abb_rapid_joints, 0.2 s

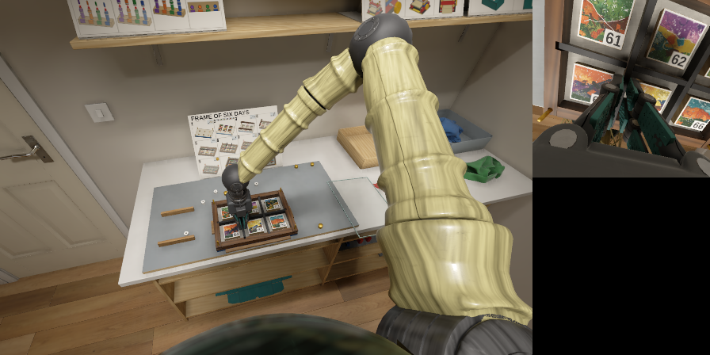R joints 114 28 33 115 93 42 85, 632 -158 921, 1 -1 -100, -18 -98 1, 7. Torso joints 799. Base. Head -24 44. Camera 125 -34 1651, 66 -29 -70, -41 -91 0
MoveAbsJ [114.3,28.5,32.7,115.3,93.3,41.6,84.8], vmax, fine, tool0;
g_MoveTo 7.4;
Set_torso [799.2];
Set_base [0.0,0.0,0.0];
Set_head [-23.9,44.2];

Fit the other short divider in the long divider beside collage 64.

MoveAbsJ [114.1,28.5,32.7,114.9,93.6,41.7,84.3], vmax, fine, tool0;
g_MoveTo 0.0;
Set_head [-23.8,44.2];
